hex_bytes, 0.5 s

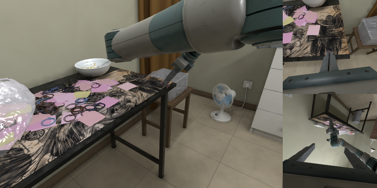R 472 153 779, -100 7 1, -1 6 -100, 128. L 115 349 809, -48 82 32, 56 0 83, 4. Camera 1136, -1 46 89, 100 2 0

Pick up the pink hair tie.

8008007FF8008008000008037F7821800800800F48
